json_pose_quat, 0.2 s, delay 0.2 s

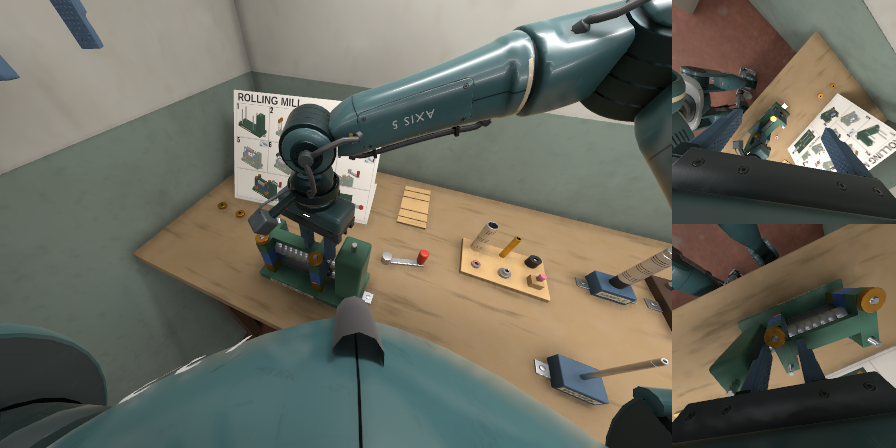R 350 52 139, 1 0 -100, 49 87 1, 35. L 357 300 428, 0 0 -100, 98 18 0, 110. Base. Head 4 48. Camera 108 5 474, 67 5 -74, 7 -100 0
{"right": {"position": [0.350, 0.052, 0.139], "rotation": [0.005, 0.251, 0.968, 0.004], "gripper": 0.035}, "left": {"position": [0.357, 0.300, 0.428], "rotation": [0.002, -0.641, -0.767, 0.000], "gripper": 0.110}, "base": [0.000, 0.000, 0.000], "head": [0.068, 0.839]}

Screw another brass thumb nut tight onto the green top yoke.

{"right": {"position": [0.329, 0.057, 0.138], "rotation": [0.005, 0.250, 0.968, 0.003], "gripper": 0.011}, "base": [0.000, 0.000, 0.001], "head": [0.068, 0.837]}
